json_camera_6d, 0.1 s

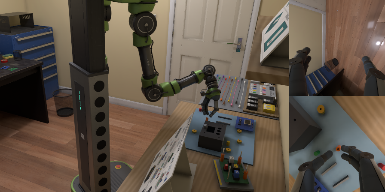R 366 100 1513, -16 96 21, -50 -26 82, 20, tips 0 -19 145, 12 18 147, -12 18 146. L -443 -100 2277, 16 41 90, -28 89 -36, 126, tips 0 75 145, 12 -74 147, -12 -74 147. Base. Camera 1620, 3 -91 -41
{"right": {"position": [0.366, 0.100, 1.513], "rotation": [-0.849, -0.030, -0.528, -0.503, -0.261, 0.824], "gripper": 0.020, "thumb": [0.000, -0.019, 0.145], "index": [0.012, 0.018, 0.147], "middle": [-0.012, 0.018, 0.146]}, "left": {"position": [-0.443, -0.100, 2.277], "rotation": [0.946, 0.195, -0.258, -0.281, 0.889, -0.362], "gripper": 0.126, "thumb": [0.000, 0.075, 0.145], "index": [0.012, -0.074, 0.147], "middle": [-0.012, -0.074, 0.147]}, "base": [0.000, 0.000, 0.000]}

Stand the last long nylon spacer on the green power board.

{"right": {"position": [0.365, 0.104, 1.518], "rotation": [-0.849, -0.027, -0.528, -0.503, -0.266, 0.822], "gripper": 0.020, "thumb": [0.000, -0.019, 0.145], "index": [0.012, 0.018, 0.147], "middle": [-0.012, 0.018, 0.146]}, "left": {"position": [-0.443, -0.100, 2.277], "rotation": [0.946, 0.194, -0.258, -0.281, 0.889, -0.361], "gripper": 0.126, "thumb": [0.000, 0.075, 0.145], "index": [0.012, -0.074, 0.147], "middle": [-0.012, -0.074, 0.147]}, "base": [0.000, 0.000, 0.000]}
